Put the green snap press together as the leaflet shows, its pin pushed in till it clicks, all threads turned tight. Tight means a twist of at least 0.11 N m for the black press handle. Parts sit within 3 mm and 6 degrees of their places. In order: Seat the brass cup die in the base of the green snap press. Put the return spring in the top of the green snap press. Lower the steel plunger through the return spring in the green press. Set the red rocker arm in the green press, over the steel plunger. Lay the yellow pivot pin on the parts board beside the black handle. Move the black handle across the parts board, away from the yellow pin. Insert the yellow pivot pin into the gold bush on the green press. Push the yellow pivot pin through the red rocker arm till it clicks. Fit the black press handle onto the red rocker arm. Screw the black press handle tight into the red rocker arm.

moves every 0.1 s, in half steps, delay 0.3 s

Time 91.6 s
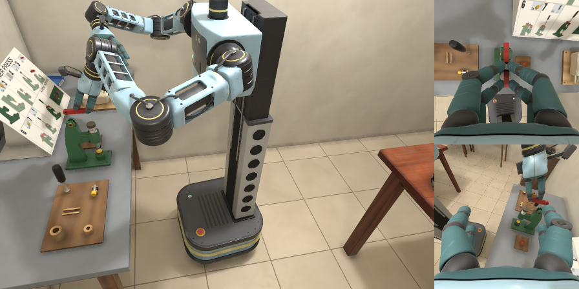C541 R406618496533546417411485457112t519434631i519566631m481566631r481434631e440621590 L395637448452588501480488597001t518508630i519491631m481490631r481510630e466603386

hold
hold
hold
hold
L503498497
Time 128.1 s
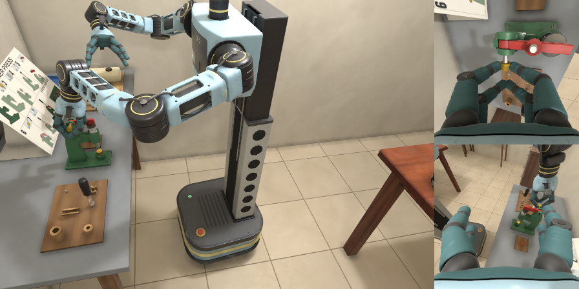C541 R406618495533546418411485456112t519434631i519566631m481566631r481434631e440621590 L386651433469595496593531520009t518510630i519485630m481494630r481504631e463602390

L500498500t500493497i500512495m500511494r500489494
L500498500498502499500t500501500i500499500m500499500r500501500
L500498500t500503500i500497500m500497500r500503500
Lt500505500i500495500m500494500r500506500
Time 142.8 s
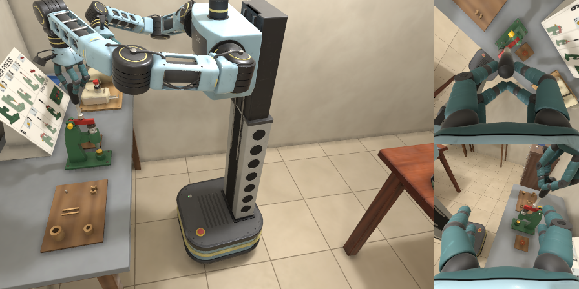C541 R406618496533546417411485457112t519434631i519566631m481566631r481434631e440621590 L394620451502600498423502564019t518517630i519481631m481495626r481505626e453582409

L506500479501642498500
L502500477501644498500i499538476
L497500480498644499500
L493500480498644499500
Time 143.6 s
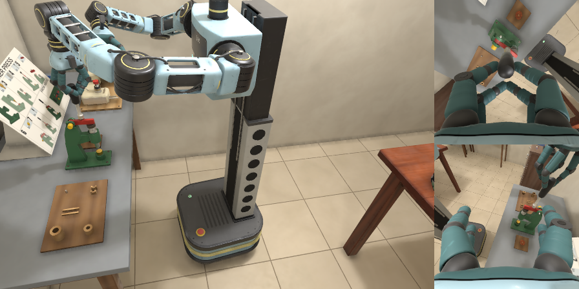C541 R406618496533546417411485457112t519434631i519566631m481566631r481434631e440621590 L394620445498600497575503566019t518517630i519481631m481495626r481505626e456582402

L490500498499586502500
L494500498500564500500
L498500499500538500500
L501500498
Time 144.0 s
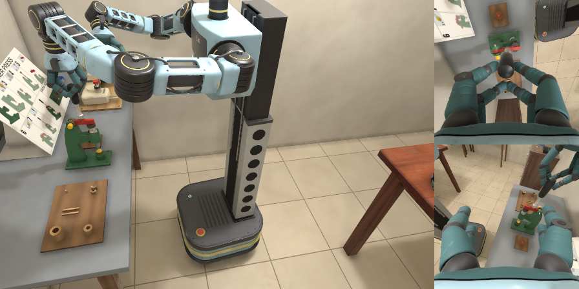C541 R406618496533546417411485457112t519434631i519566631m481566631r481434631e440621590 L391620444497600500600503497019t518517630i519481631m481495626r481505626e456583402

hold
hold
hold
L501500496499498497500t500482493i499531484m500516490r500484490
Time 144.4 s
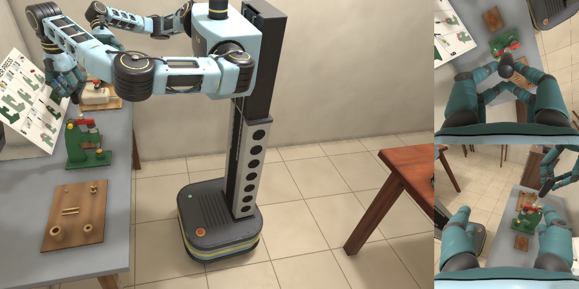C541 R406618496533546417411485457112t519434631i519566631m481566631r481434631e440621590 L390620444497600501597503475019t518517630i519481631m481495626r481505626e455583403

L501498496498494493500t500494498i500511496m500506497r500494497
L501498496498490493500t500501500i500499500m500499500r500501500
L503498497499484497500t500503500i500497500m500497500r500503500
L505500498500474500500t500504500i500495500m500496500r500505500
L510502497499460502500t500508500i500492500m500487503r500513503
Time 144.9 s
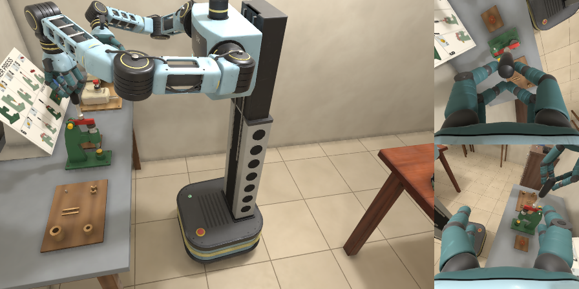C541 R406618496533546417411485457112t519434631i519566631m481566631r481434631e440621590 L390620443499600500597501476020t518518631i519481631m481495626r481505626e455583404

L513502499500440500500i500495500m500485504r500515504
L517500500500418500500t500503500i500498500m500487503r500513503
L520498503500396500500m500491502r500508502
L521498506500380500500r500505501
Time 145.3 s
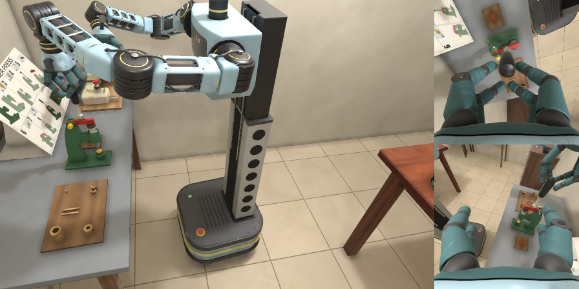C541 R406618496533546417411485457112t519434631i519566631m481566631r481434631e440621590 L391620443500600500600500490031t518523631i519476631m481489627r481511627e455582404

L520498510501370503500
L518500513501366503500
L515500516500364500500
L512500519500364500500
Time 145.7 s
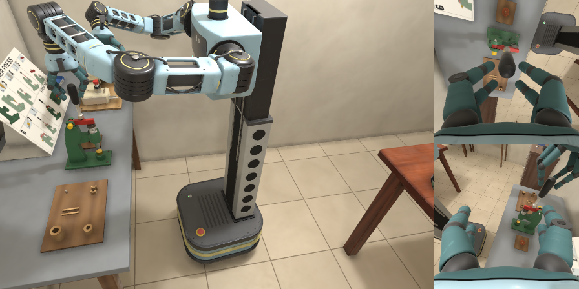C541 R406618496533546417411485457112t519434631i519566631m481566631r481434631e440621590 L393620444500600499589500546037t518527631i519473631m481476631r481524630e456583402

L507498520500364500500
L503498520499364502500
L497498518502364501500
L493500519502366501500
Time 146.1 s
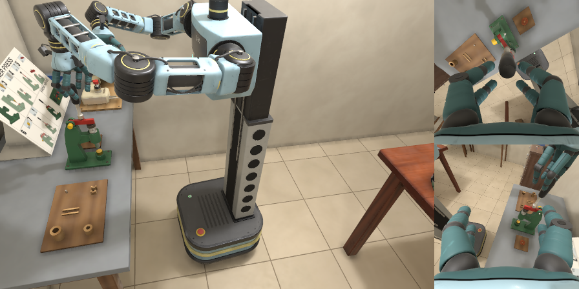C541 R406618496533546417411485457112t519434631i519566631m481566631r481434631e440621590 L395620446500600499527501596036t518526631i519473631m481475631r481525631e456583402

L490500515502366501500
L489500513499364502500
L486498510499364502500
L485498507500364500500
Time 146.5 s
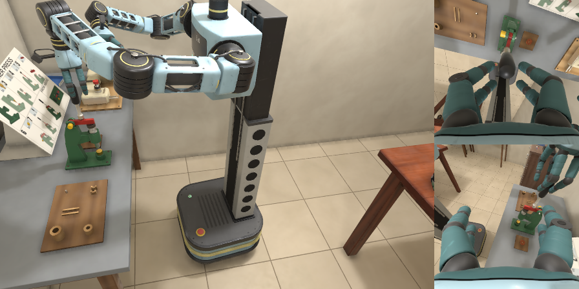C541 R406618496533546417411485457112t519434631i519566631m481566631r481434631e440621590 L395620450500600500448500585036t518526631i519473631m481475631r481525631e455582405

L483498500500366500500
L482498496500366500500
L482498491499364502500
L485500490499364502500
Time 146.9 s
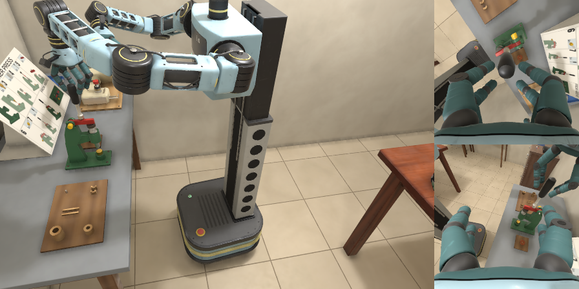C541 R406618496533546417411485457112t519434631i519566631m481566631r481434631e440621590 L392620452500600500402500520036t518526631i519473631m481475631r481525631e453581409

L487500484499364502500
L490500481499366502500
L495498479500366500500
L498498478502368501500
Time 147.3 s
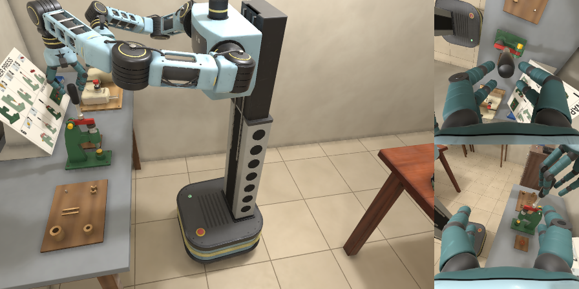C541 R406618496533546417411485457112t519434631i519566631m481566631r481434631e440621590 L388620451500600499419500442036t518526631i519473631m481475631r481525631e452580412

L501498479501378503500
L504500482499392502500
L507500486500416500500
L506498489500438500500t500495500i500506500m500505500r500495500
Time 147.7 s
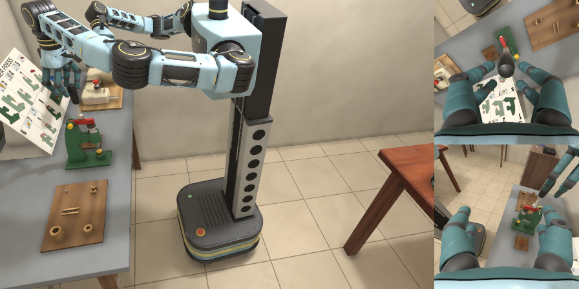C541 R406618496533546417411485457112t519434631i519566631m481566631r481434631e440621590 L386620448500600500486500401036t518526631i519473631m481475631r481525631e452580412

L507498494500462500500t500489500i500512500m500511500r500489500
L506498496500478500500t500489500i500512500m500511500r500489500
Lt500498499i500504499m500504499r500497499
L503500497t500491496i500517493m500514494r500486494
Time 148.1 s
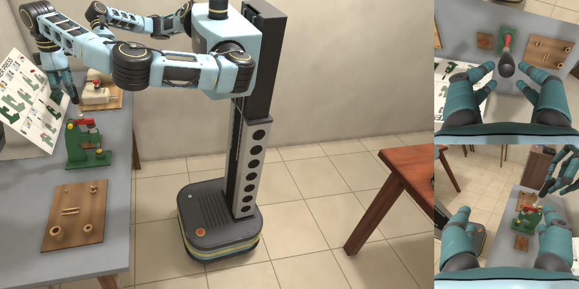C541 R406618496533546417411485457112t519434631i519566631m481566631r481434631e440621590 L387620446500600499541500409034t518525631i519475631m481475631r481525631e453580410

Lt500482491i500530484m500525486r500475486
Lt500477489i500535480m500529482r500470483
Lm500520487r500480487
Lt501476489i500536479m500521487r500479487
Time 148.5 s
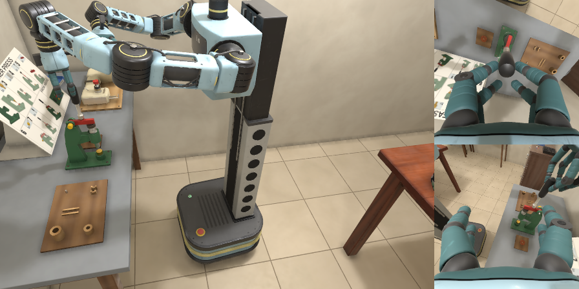C541 R406618496533546417411485457112t519434631i519566631m481566631r481434631e440621590 L387620445500600499549499413022t518519631i519481631m481486629r481514629e453580409

hold
L505496498
hold
hold
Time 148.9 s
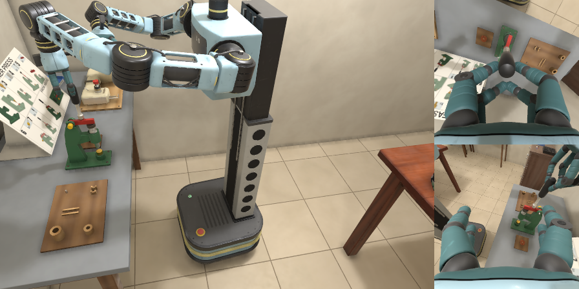C541 R406618496533546417411485457112t519434631i519566631m481566631r481434631e440621590 L387620445500600499549500413019t519518630i519482631m481495626r481505626e453580409

hold
L504498500500516500500
L503498503500536500500
L502498507500562500500
L500498513500582500500
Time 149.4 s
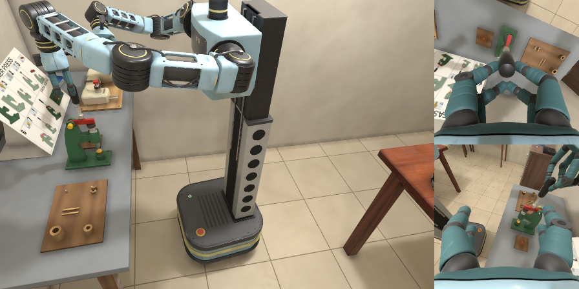C541 R406618496533546417411485457112t519434631i519566631m481566631r481434631e440621590 L387620445500600500549500413019t519518630i519482631m481495626r481505626e453580409

L503498516500606500500
L506498519500622500500
L510498519500632500500
L515498518500636500500
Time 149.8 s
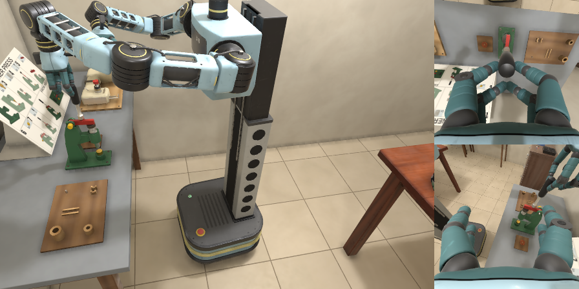C541 R406618496533546417411485457112t519434631i519566631m481566631r481434631e440621590 L386620446500600500520500402019t519518630i519482631m481495626r481505626e453580410

L518498515500638500500
L521498512500638500500
L524498509500638500500
L526498505500638500500
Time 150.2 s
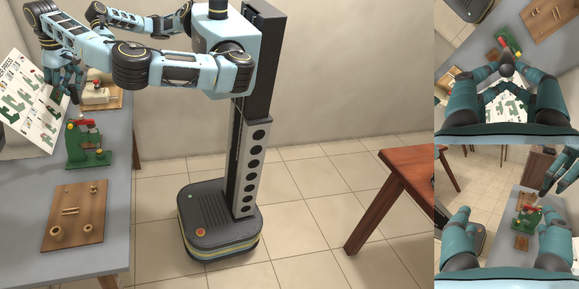C541 R406618496533546417411485457112t519434631i519566631m481566631r481434631e440621590 L387620450499600500446500416019t519518630i519482631m481495626r481505626e453580411

L525498501500638500500
L525498496500638500500
L522498491500638500500
L522498487500638500500t499477490i501536479
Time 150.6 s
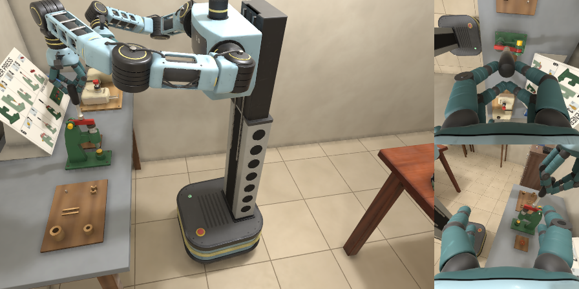C541 R406618496533546417411485457112t519434631i519566631m481566631r481434631e440621590 L391620452500600500401500484019t519518630i519482631m481495626r481505626e453581409

L520498482500638500500i501536479
L516498480500638500500i501536479
L510498478500638500500i502536479
L507498477500638500500i502536479
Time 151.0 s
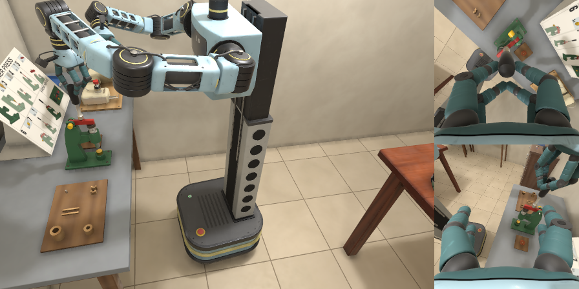C541 R406618496533546417411485457112t519434631i519566631m481566631r481434631e440621590 L394620451500600500422500562019t519518630i519482631m481495626r481505626e454582406

L502498477500638500500i502536479
L500498478500638500500i502536479
L495498479500638500500i502536479
L490498481502638501500i502536479
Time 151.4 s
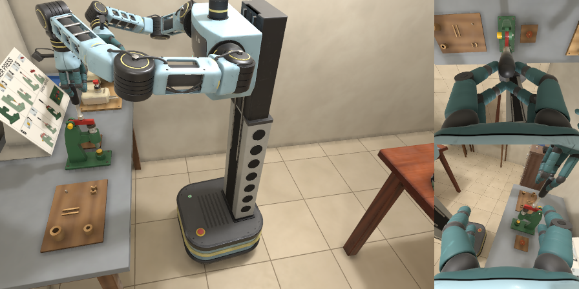C541 R406618496533546417411485457112t519434631i519566631m481566631r481434631e440621590 L396620448500600500494500600019t518518630i519482631m481495626r481505626e456583402

L487498484502638501500i502536479
L485498488500636500500i502536479
L486498493499624502500i502536479
L486498497499608502500i502536479
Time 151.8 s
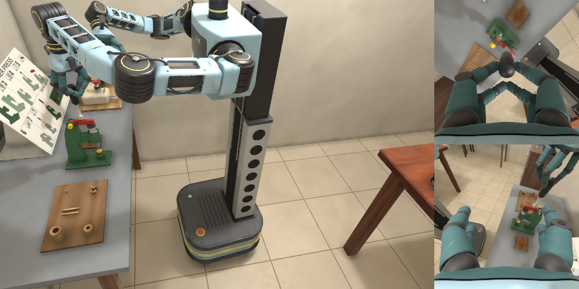C541 R406618496533546417411485457112t519434631i519566631m481566631r481434631e440621590 L395620444501600500570499572019t518518630i519482631m481495626r481505626e456583402

L490498498500582500500i502536479
L494498500500560500500i502536479
L498498499500536500500i502536479
Li502536479
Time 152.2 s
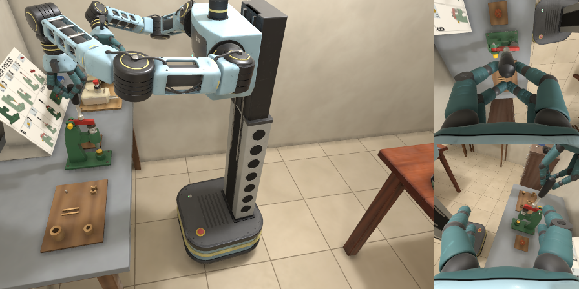C541 R406618496533546417411485457112t519434631i519566631m481566631r481434631e440621590 L391620443500600500600500504019t518518630i519482631m481495626r481505626e455583403

Li502536479
Li502536479
Li502536479
Lt500482493i501529486m500516491r500484491
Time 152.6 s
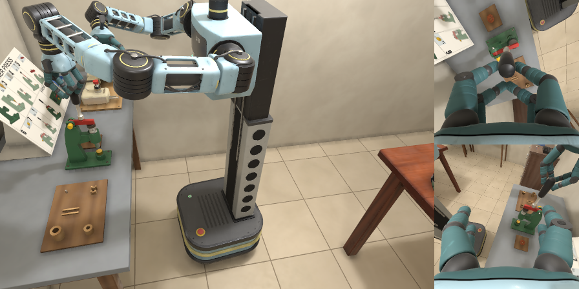C541 R406618496533546417411485457112t519434631i519566631m481566631r481434631e440621590 L390620443500600499597500477019t518518630i519482631m481495626r481505626e455583405

L504494500502498501500t500494498i501510496m500506497r500494497
L504492500502496501500t500501500i500499500m500499500r500501500
L504494500502490501500t500503500i500497500m500497500r500503500
L505494498500484500500t500505500i500496500m500495500r500505500
L507498498500474500500t500507501i500494500m500487503r500513503
L510500497500460500500i500495500m500486504r500514504
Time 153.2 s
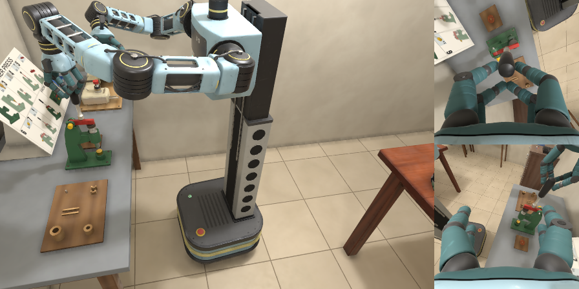C541 R406618496533546417411485457112t519434631i519566631m481566631r481434631e440621590 L390620443500600500598500478023t518520630i519480631m481493627r481507626e455583405

L513502499500438500500t500502500i500497500m500487503r500513503
L517500500500418500500m500492502r500508502
L520500503500396500500m500495501r500505501
L521500506502380501500m500497501r500503501
